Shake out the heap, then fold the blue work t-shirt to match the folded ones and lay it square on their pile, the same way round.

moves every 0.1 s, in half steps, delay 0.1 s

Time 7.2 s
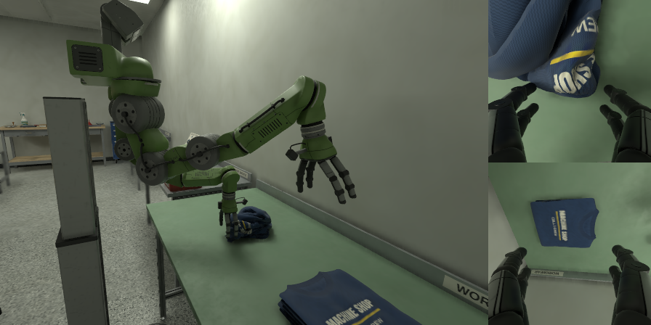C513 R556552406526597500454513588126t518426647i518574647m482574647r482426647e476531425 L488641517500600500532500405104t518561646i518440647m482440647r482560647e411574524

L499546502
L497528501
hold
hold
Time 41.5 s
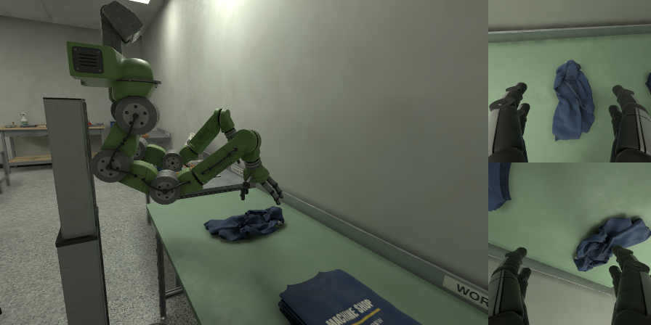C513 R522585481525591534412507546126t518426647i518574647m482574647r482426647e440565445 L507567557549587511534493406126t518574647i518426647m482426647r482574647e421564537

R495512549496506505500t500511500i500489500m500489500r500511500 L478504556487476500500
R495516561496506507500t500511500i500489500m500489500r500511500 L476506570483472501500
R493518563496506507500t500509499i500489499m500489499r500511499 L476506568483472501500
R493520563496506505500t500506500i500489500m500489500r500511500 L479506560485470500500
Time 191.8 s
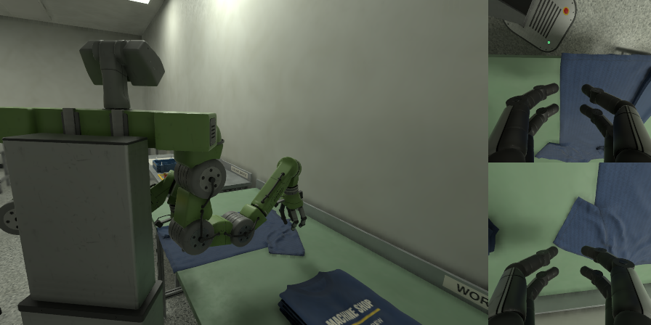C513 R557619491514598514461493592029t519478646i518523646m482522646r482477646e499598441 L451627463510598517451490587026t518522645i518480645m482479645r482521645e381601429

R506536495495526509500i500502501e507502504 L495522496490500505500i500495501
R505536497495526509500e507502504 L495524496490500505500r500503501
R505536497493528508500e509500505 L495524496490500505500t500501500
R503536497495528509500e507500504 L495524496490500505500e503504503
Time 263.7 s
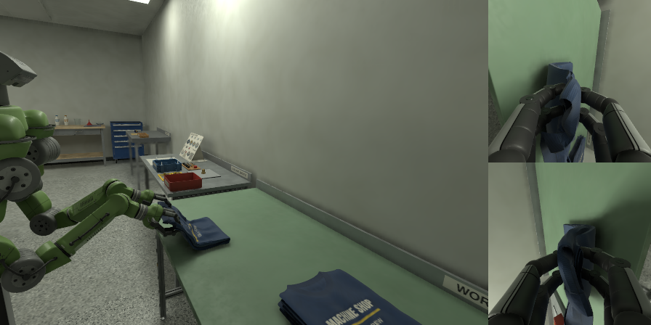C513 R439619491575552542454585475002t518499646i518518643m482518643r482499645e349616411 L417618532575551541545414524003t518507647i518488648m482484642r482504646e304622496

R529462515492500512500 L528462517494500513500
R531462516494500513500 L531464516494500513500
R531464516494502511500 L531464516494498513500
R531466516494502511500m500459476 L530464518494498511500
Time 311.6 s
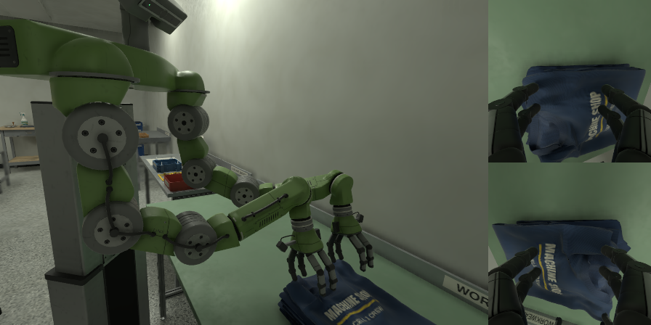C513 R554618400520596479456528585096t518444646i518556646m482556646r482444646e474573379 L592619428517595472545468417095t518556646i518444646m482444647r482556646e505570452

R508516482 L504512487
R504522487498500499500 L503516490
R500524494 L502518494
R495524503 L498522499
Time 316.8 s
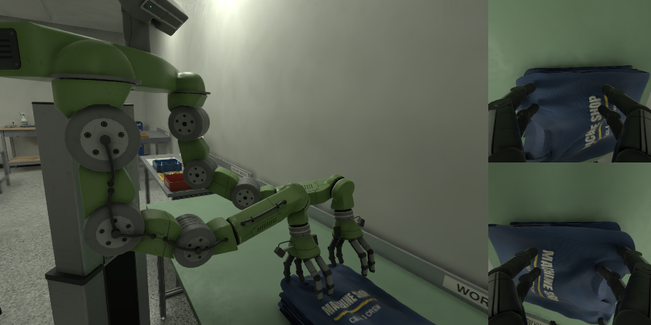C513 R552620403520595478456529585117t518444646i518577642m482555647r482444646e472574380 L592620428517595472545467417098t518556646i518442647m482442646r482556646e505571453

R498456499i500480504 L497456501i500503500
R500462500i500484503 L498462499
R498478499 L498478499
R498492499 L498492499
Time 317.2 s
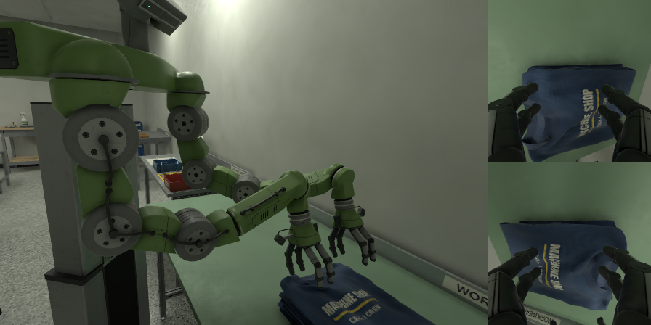C513 R552612403520595478456529585097t518444646i518557646m482555647r482444646e473571380 L592612428517595472545467417096t518556646i518444647m482444646r482556646e506568453

hold
hold
R495472494501500496500t500496500i500503500m500505500r500496500 L496474501501500498500t500504500i500496500m500496500r500504500
R494446492505500491500t500490500i500509500m500510500r500491500 L493448502499500496500t500509500i500491500m500491500r500509500
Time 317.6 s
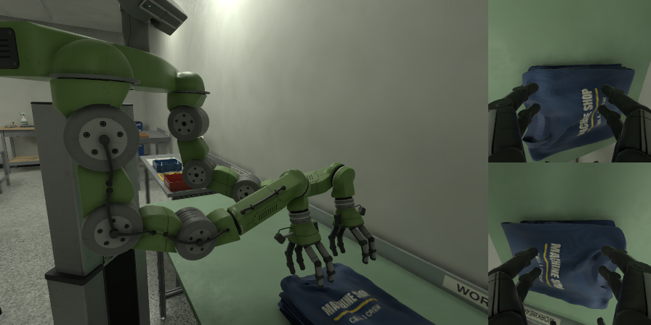C513 R552610403521595478456529585097t518443647i518557646m482556647r482443646e473570380 L592610428517595472545467417097t518557647i518443647m482443647r482557646e506568453

R490436491506500489500t500486500i500514500m500515500r500486500 L491436503500502494500t500514500i500486500m500486500r500514500
R488438486505500491500t500488500i500514500m500514500r500486500 L487438502500502494500t500513500i500486500m500486500r500514500
R489438482505500491500t500492500 L487438502500500494500t500509500
R488440479506500489500 L486440504499500496500
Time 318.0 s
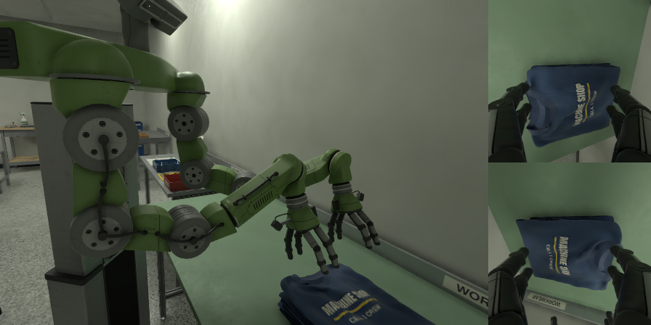C513 R550596400528594482458529586126t518427647i518573646m482574647r482426646e470568378 L590597429522593472543465417126t518573647i518427647m482426646r482573646e505565453

R486442477506500489500e492498493 L484440503497500495500t500501500e492478504
R483444474506500487500 L484440505498500493500
R481448469509500486500 L479442506501502492500
R476450463509502484500 L475446505501502490500
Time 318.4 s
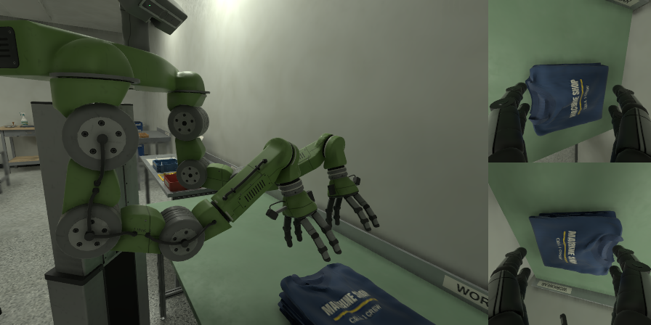C513 R547584395538592488461528588126t518426647i518574646m482574647r482426646e465568374 L587584431527592471541462417126t518574647i518426647m482426647r482574647e502562454

R475454461507502483500 L472448502501500492500
R474458456507500485500e457494472 L470452503501500492500e494496500
R473464454507500485500 L470456503501502492500
R471466451509500486500e476504484 L468462502499502491500e474492502
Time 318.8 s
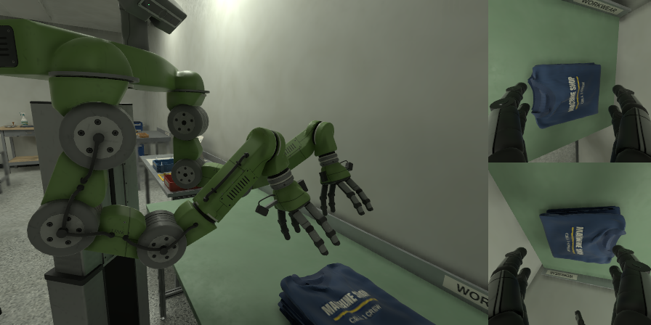C513 R542575386548587493464527589126t518426647i518574646m482574647r482426646e456568368 L582573431533590471537459417126t518574647i518426647m482426647r482574647e498561454

R472470449509500486500e464514476 L466464502498500493500e482494503
R473474452506500487500e475506486 L470468503500500494500e477494501
R482486469502500492500e476508488 L481480500e485494500
R493496489e491502495 Le494496500
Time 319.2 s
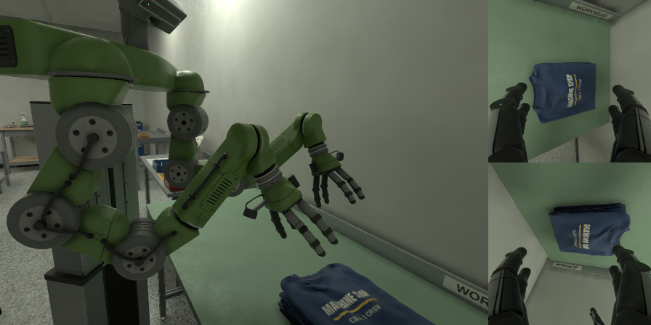C513 R538569377556583498466525591126t518426647i518574646m482574647r482426646e450571364 L576567432538588471535457417126t518574647i518426647m482426647r482574647e493560455

R498500499e498500499 Le500500500
hold
hold
L496498501
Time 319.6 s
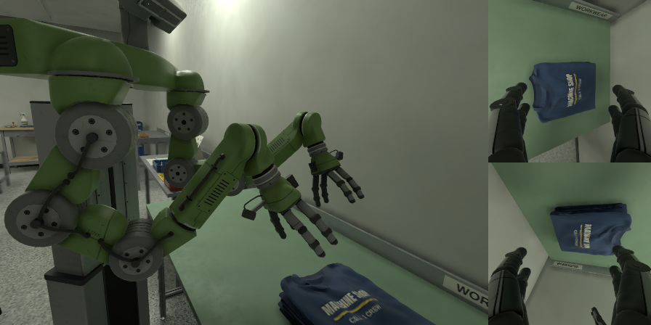C513 R538570377556583497466525591126t518426647i518574646m482574647r482426646e449571364 L576567432537588470535457417126t518574647i518426647m482426647r482574647e493560455

hold
hold
hold
hold
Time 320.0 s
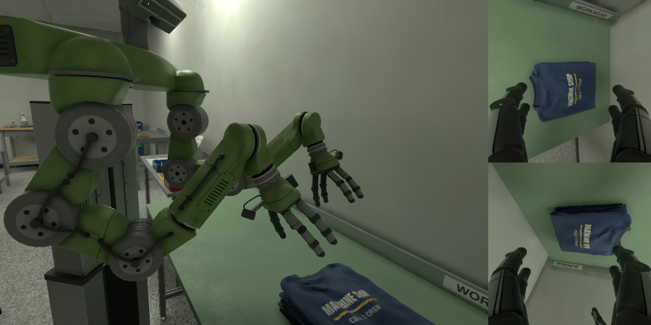C513 R538569377556583497466525591126t518426647i518574646m482574647r482426646e449571364 L576567432537588471535457417126t518574647i518426647m482426647r482574647e493560455

hold
hold
hold
hold
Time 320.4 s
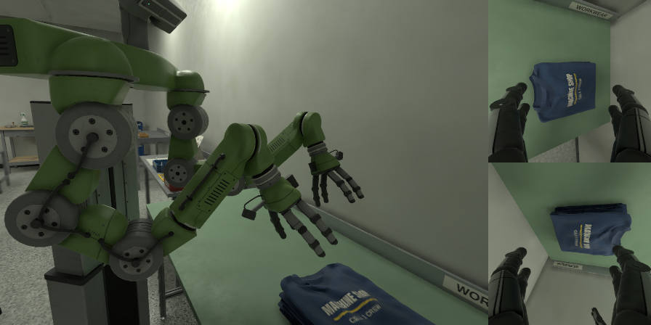C513 R538569377556583497466525591126t518426647i518574646m482574647r482426646e449571364 L576567432537588471535457417126t518574647i518426647m482426647r482574647e493560455

hold
hold
hold
hold
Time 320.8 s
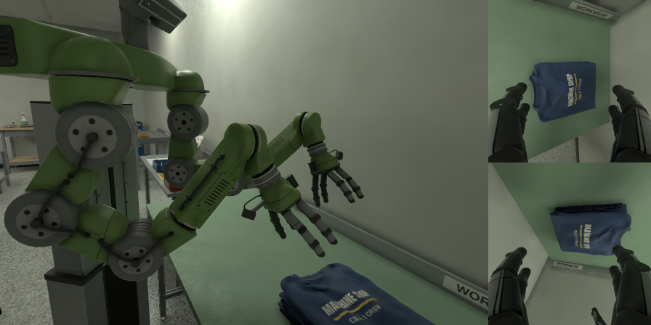C513 R538569377556583497466525591126t518426647i518574646m482574647r482426646e449571364 L576567432537588471535457417126t518574647i518426647m482426647r482574647e493560455

done
